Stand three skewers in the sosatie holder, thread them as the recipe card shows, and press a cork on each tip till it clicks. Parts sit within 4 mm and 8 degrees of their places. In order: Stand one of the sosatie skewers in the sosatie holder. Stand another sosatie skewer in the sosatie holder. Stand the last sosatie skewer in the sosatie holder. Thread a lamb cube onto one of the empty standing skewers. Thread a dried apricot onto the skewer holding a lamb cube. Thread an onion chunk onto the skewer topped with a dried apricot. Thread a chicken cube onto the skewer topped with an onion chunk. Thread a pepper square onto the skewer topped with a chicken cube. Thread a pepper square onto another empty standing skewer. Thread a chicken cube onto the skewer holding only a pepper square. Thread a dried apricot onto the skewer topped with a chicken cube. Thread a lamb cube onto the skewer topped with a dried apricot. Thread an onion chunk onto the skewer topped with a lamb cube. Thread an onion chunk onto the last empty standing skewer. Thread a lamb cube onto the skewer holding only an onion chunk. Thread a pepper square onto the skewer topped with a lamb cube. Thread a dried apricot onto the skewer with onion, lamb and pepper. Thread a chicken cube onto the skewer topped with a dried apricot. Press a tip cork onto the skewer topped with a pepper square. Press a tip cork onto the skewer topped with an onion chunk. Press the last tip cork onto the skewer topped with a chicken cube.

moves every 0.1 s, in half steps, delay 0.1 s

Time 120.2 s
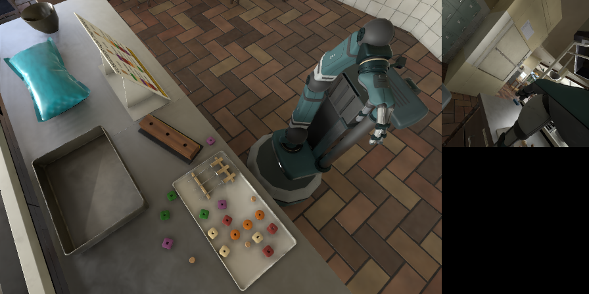C564 R595626325499588452487452413096t515488623i521606624m504606625e599675412

hold
R500498500
R500492500e500492500
R500484500e499482502
R500474500e501474502
R500468500e499468502
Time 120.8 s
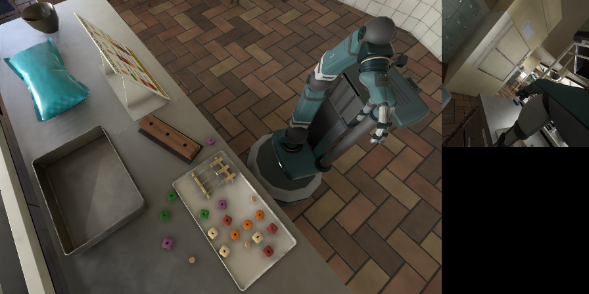C564 R595623325499588452487452413096t515488623i521606624m504606625e599672412

R500460500e500460500
R500454500e499456496
R500446500e498454485
R500448500e499454487
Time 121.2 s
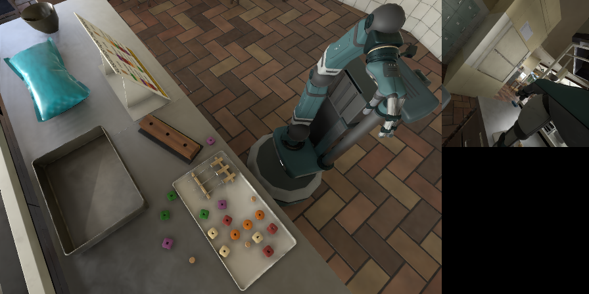C564 R595614325499588452487452413096t515488623i521606624m504606625e599663410

R500454500e500456494
R499456502e500458500
R500458500e500458500
R500460500e501458504
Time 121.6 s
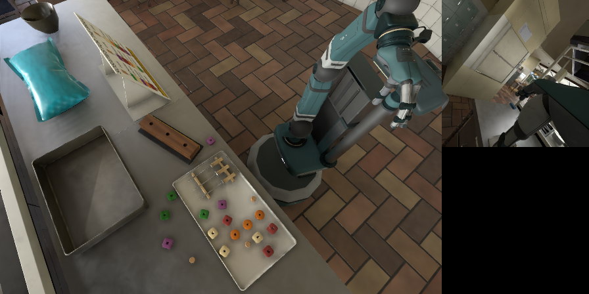C564 R595605325499588452487452413096t515488623i521606624m504606625e598656410

R500458500e501458502
R500456500e500456500
R500458500e499458502
R500456500e501458498
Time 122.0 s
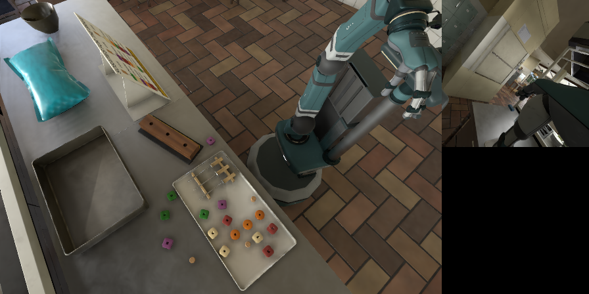C564 R595595325499588452487452413096t515488623i521606624m504606625e598644410

R500456500e500458500
R500456500e500456500
R500458500e501458502
R500460500e501458504
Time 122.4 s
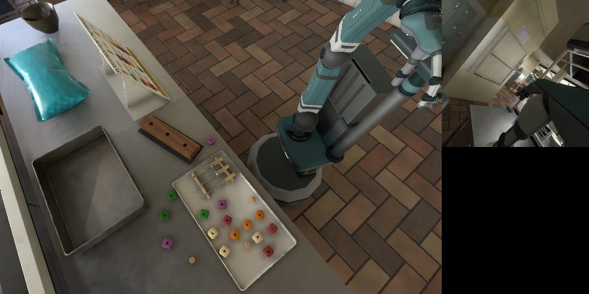C564 R595587325499588452487452413096t515488623i521606624m504606625e598637410

R500458500e500458500
R499458502e500458500
R500456500e501458498
R500458500e499458502
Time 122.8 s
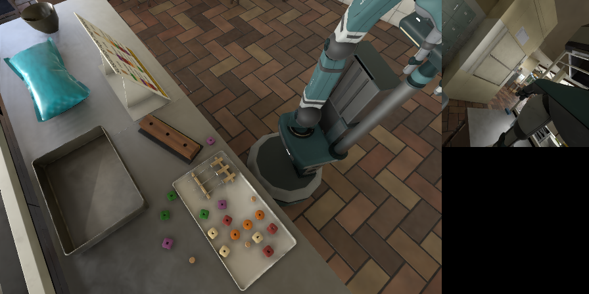C564 R595578325499588452487452413096t515488623i521606624m504606625e598628410

R500458500e499458502
R500458500e499458502
R500458500e499458502
R500458500e500458500
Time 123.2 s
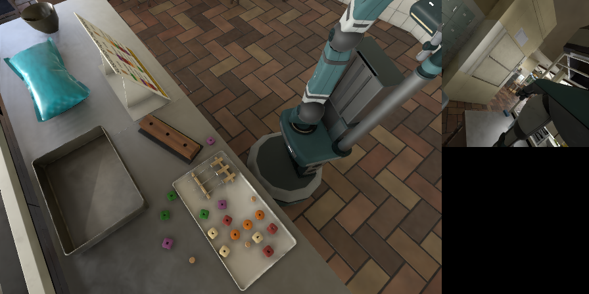C564 R595568325499588452487452413096t515488623i521606624m504606625e598617410

R500458500e499458502
R500456500e500458500
R500456500e500456500
R500458500e499458502
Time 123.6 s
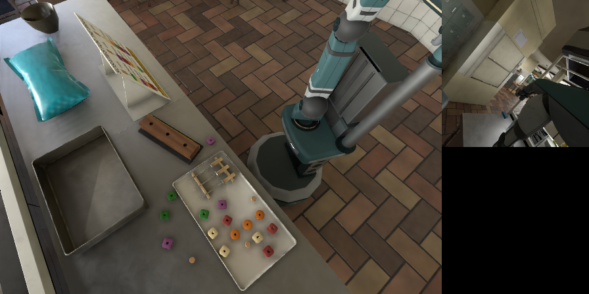C564 R595560325499588452487452413096t515488623i521606624m504606625e598610410

R500460500e501458502
R499462502e500460506
R499468502e502462517
R500476500e502470517
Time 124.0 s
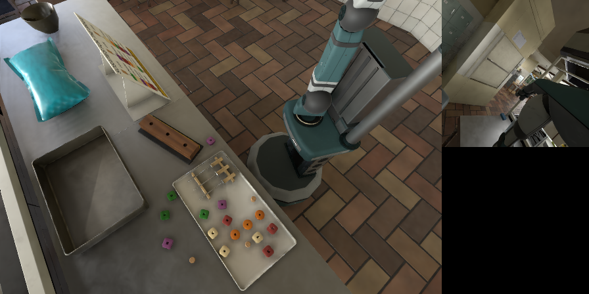C564 R595551325499588452487452413096t515488623i521606624m504606625e599600411

R500486500e500482506
hold
hold
hold
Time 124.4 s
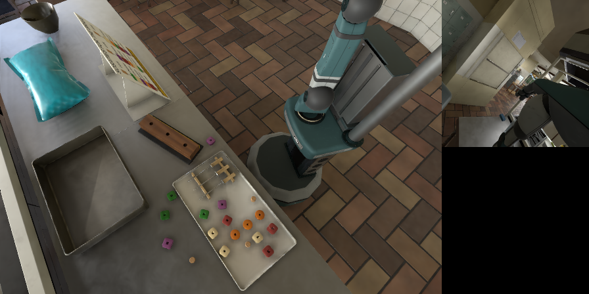C564 R595549325499588452487452413096t515488623i521606624m504606625e599597412

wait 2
Rm500498500
Ri498500500m500481499
Ri496500500m500456485
Ri495500500m501444462
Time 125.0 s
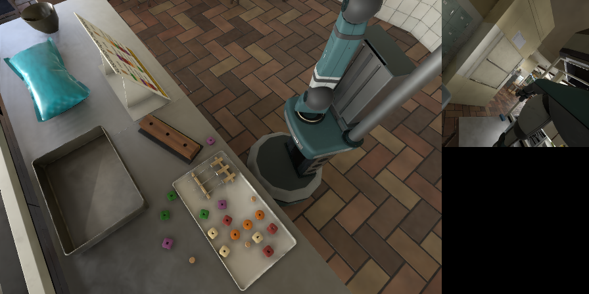C564 R595548325499588452487452413093t515488623i519606624m504585623e599597412

Rm502458456
Ri498500500m502481468
hold
Rm501498493
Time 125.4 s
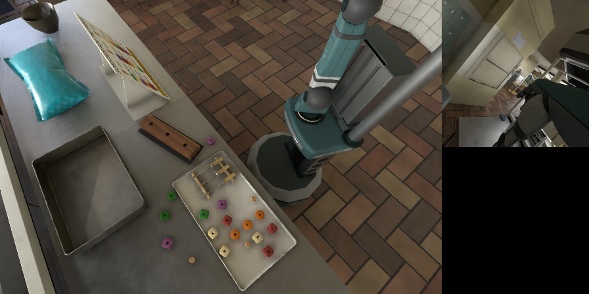C564 R595548325499588452487452413072t515488623i516604624m506544580e599597412

Rt500501500i499499500m500500495
R496500501501502498500t500511501i499489501
R487500501503506497500t500514501
R475504499508514494500t500515501i500485501
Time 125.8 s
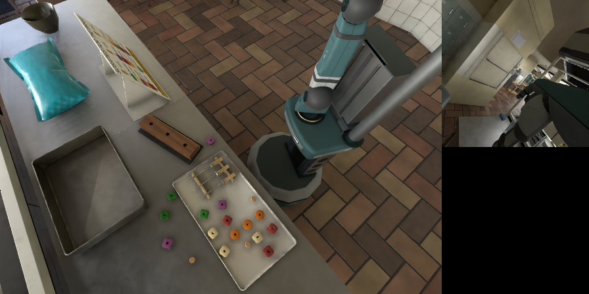C564 R594548325499588452486453413062t515494624i515598625m506544575e599597412

R465508501511520489500t500513500i500487500
R456514501514526485500t500513500i500487500
R449520503514528485500t500513500i500488500
R446528502516530486500t500512500i500488500
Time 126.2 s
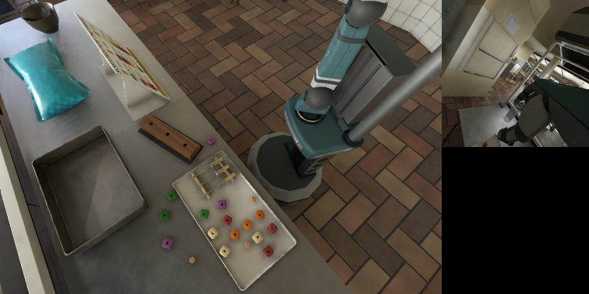C564 R585551325501592461466464413035t515512624i515581625m506544575e600596406

R444534501517530484500t500510500i500488500
R444540501515530483500t500509500i500488500
R443544503513530483500t500509500i500495500
R443550505513530483500t500502500i500496500
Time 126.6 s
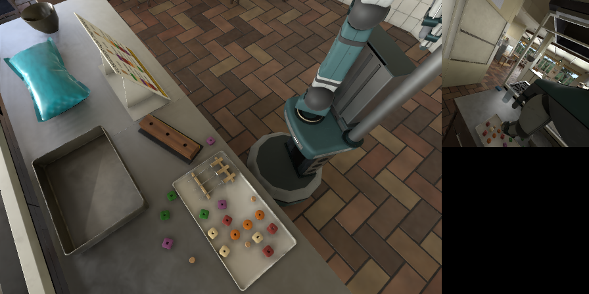C564 R576559325505595470446477419019t515523624i515568626m506544574e600596404

R443554505513530483500t500503500i500498500
R441558505513530483500i500496499
R440562506513530483500t500509498i501490498m500500498
R440566506511530482500t500504499i500496499m500500499
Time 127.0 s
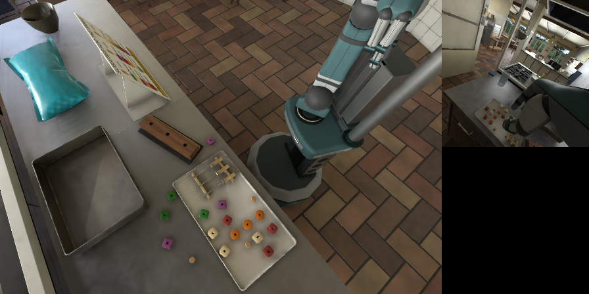C564 R565570326512597477428492431013t515526625i515565625m506544574e602596405

R438568506511530482500t501508498i501493498m500500498
R438568506511530482500t500497501i499505501m500500501
R438570506511530482500
R438574506509530482500
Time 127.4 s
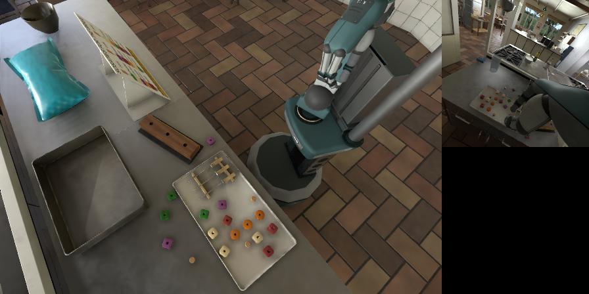C564 R552587327522596482413510451008t515530624i515563625m506544574e604596404

R438574508509530482500
R436574507509530482500
R433574509512530480500
R435574509512530480500
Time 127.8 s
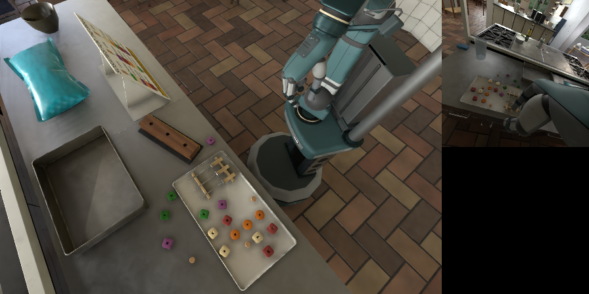C564 R540602328531593482407526473011t515528624i515564625m506544574e602596401

R435576509509530482500
R435578509509528482500
R433578509509528482500
R431580508510530480500
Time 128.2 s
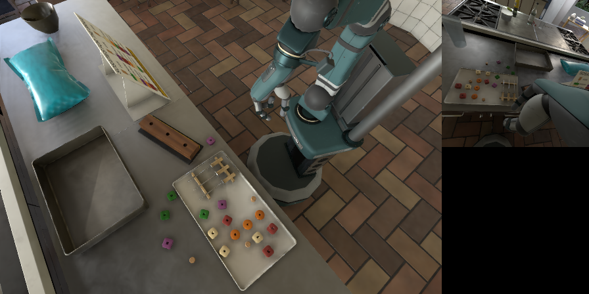C564 R527619328541589481409540495011t515528624i515564625m506544574e596596395

R433582511510530480500
R433582511510528480500
R433582509510528480500
R434584507510528480500
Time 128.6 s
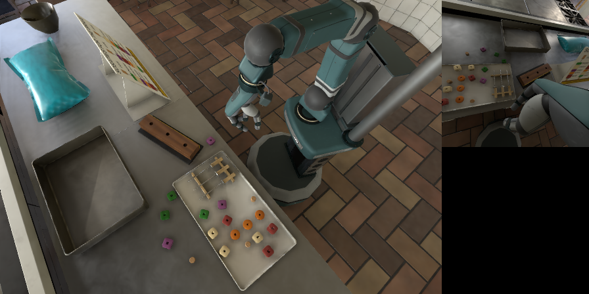C564 R515634329549585479416552515011t515528624i515564625m506544574e588596389

R434584507512528480500
R432586506512528480500
R432588506512528480500
R432588506512528480500
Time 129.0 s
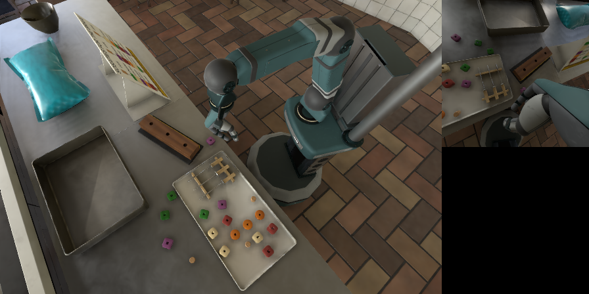C564 R500654331557578474432562539011t515528624i515564625m506544574e569602380

R434586505512526480500
R434588505514526481500
R435590503513526483500
R450584501511520484500
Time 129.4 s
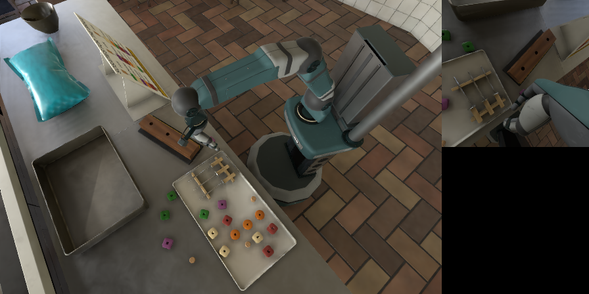C564 R485673332562572470451566556011t515528624i515564625m506544574e550614373

R474576495509512490500
R496558493505506495500
R506538493502502499500
R507520496
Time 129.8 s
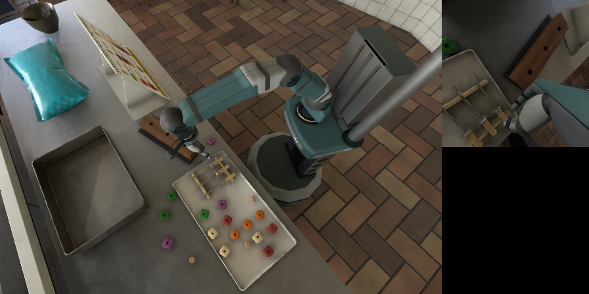C564 R483685331565570469458566562011t515528624i515564625m506544574e544620370

R505508497
hold
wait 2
R500500500
hold
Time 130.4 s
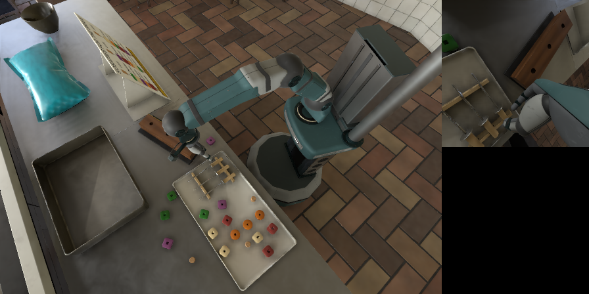C564 R483687331565570469458566562011t515528624i515564625m506544574e544619370

hold
R500502500
R504512493500498500500
R508524488
R512534485500496500500
R514536485500496500500
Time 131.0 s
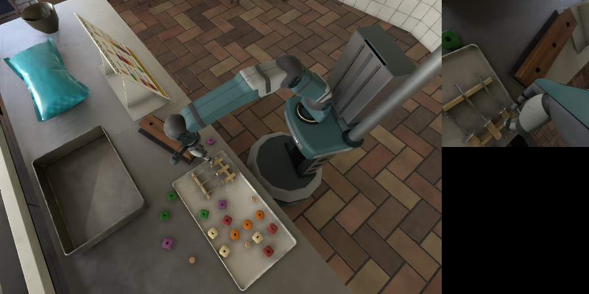C564 R485691328565570470457566561011t515528624i515564625m506544574e544620369

R513530489
R510522494500498500500
R507510498
hold
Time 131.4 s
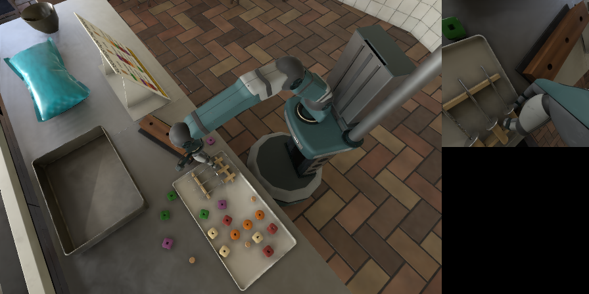C564 R487696327566570472456566560011t515528624i515563625m506544574e545620368

Ri500503501
hold
Rt500506500i500497501
Ri500495500
Ri501494500
Rt500505500i500497499
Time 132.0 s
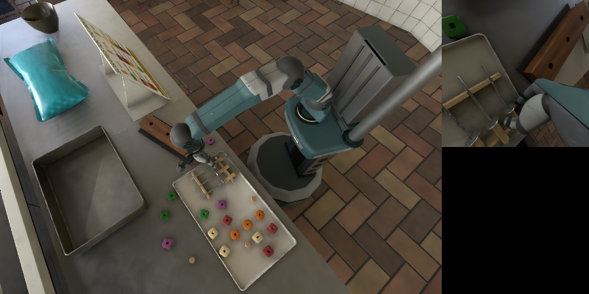C564 R487696327566570472456566560005t515533624i515561626m506544574e545620368

Rt500504500
Rt500503499i501495499
Rt501508497i502488497m500500497
Rt501514495i503483494
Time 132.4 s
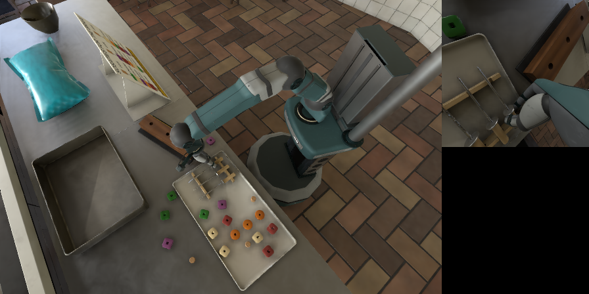C564 R487696327566570472456566560003t515534625i516560626m506544574e545620368

Rt501515495m500500497
R500500500t501516494i502484494m500500497
Rm500500497
Rm500500497
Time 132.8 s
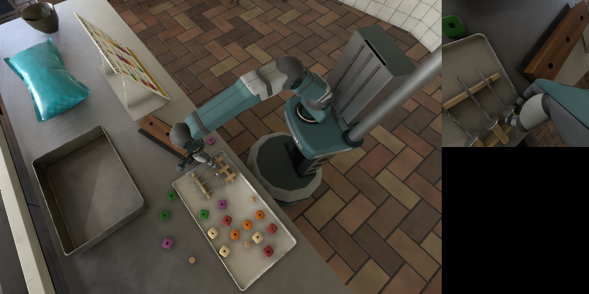C564 R487696327566570472456566560001t515534624i516557625m506544571e545620368

R500498500m500500497
R500486500
R499472502t502515495i503484494m500500497
R495458505499502504500
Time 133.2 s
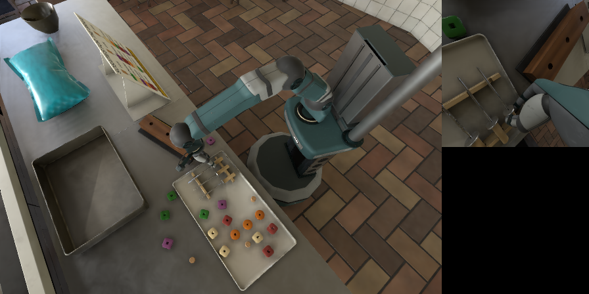C564 R487695327566570472456566560001t515535624i516558625m506544567e545619368

R492452508495504509500m500500497
R486458515491506516500
R480470519490508522500
R475476524487510525500
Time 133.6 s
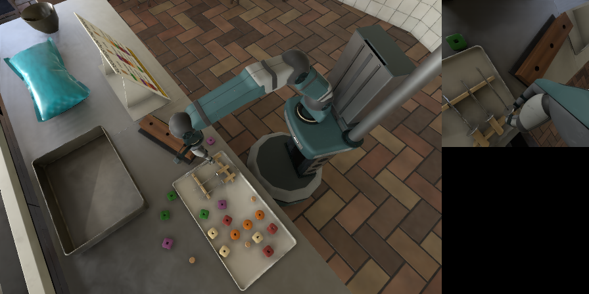C564 R485686328560573468453565560001t515535624i516558626m507544564e548615371

R472476526486510529500
R472476526485510531500
R472476528485512531500
R470476527485512533500
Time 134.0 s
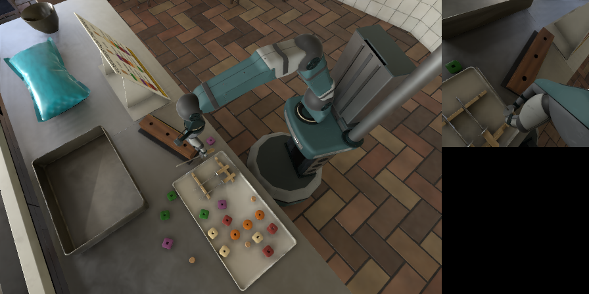C564 R478681334539581455443559557001t515535624i516558626m507544564e558607379

R469476529487512534500
R469480529487510534500
R469484531487510534500
R469484531486512536500
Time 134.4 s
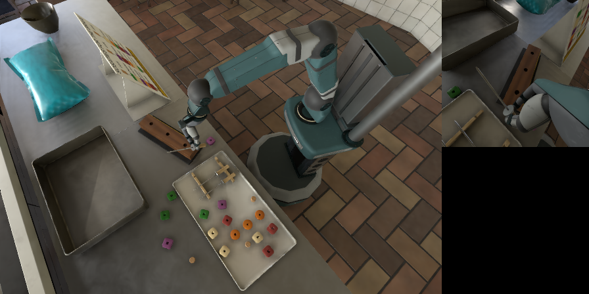C564 R471677338518582446435551556001t515535624i516558626m507544564e565603383

R469486529486512536500
R469490529487510534500
R469492531489510534500
R469494531489510534500
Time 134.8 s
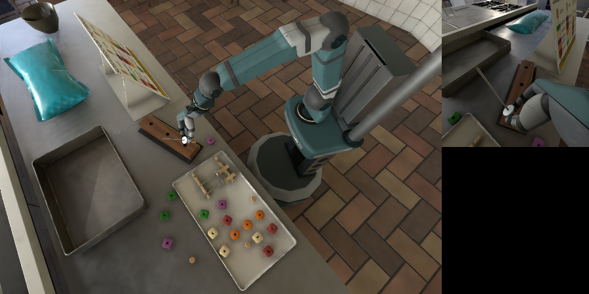C564 R463674344490577437428538557001t515535624i516558626m507544564e573599388

R469496529489510534500
R467500530488510536500
R467502530488510536500
R469502529488510536500
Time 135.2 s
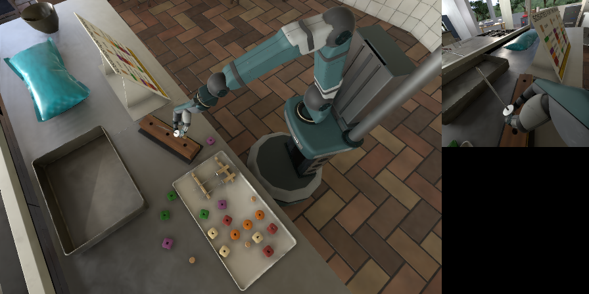C564 R456673349470567432424526559001t515535624i516558626m507544564e575599390

R467502528488510536500
R467504528489508534500
R467506528491508535500
R472508526492506531500
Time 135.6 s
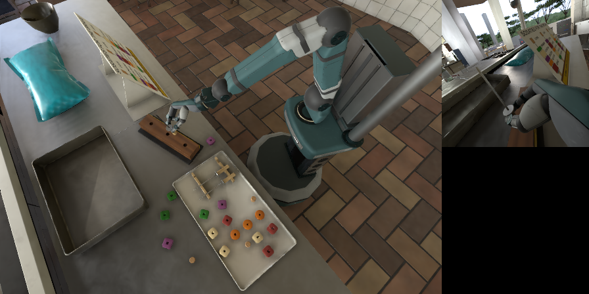C564 R449672354451551430423512563001t515535624i516558626m507544564e572600390

R478510521493506527500
R486516515493504517500
R492522508496502507500
R497518503t503515495m500501499
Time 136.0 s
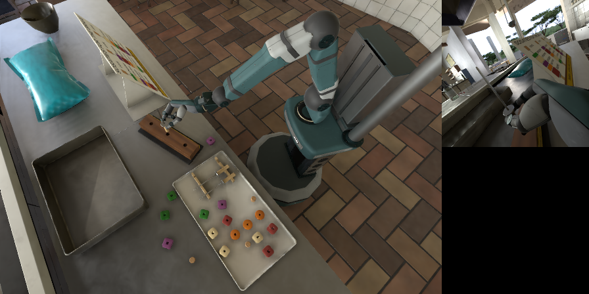C564 R443675359439537430424501565001t515535624i516558626m507544564e564603390

R499508502499500502500
hold
hold
hold
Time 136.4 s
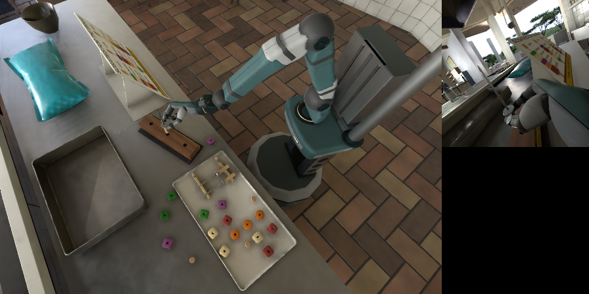C564 R443676359439536430425500566002t516535624i516558626m507545563e563603389

R500500500
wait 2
R500506500498500499500
R500512500496502499500
R500516500
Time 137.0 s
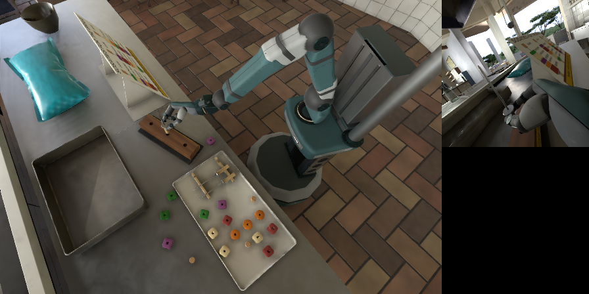C564 R443678359439535429425501566002t516535624i516558626m507545563e562603389

R500518500
R500516500
R500514500
hold
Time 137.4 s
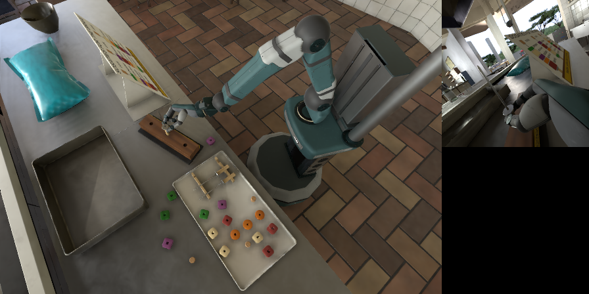C564 R443680359438535429425501566002t517535624i516558626m507545563e561604389

R500506500501500498500
R500506500
hold
R502504501
